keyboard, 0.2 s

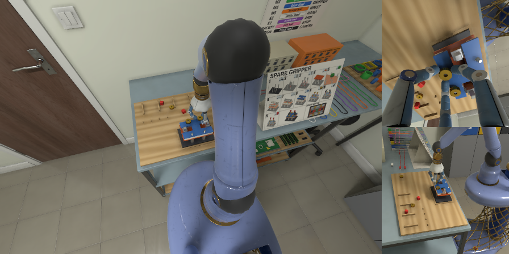R 45 617 452, 0 100 0, -62 0 -79, 29, tips 0 -22 146, 19 11 147, -19 11 146. Base. Head -15 57. Camera 728, 0 84 54, 100 0 0

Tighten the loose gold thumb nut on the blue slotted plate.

> x1 index -1 0 0
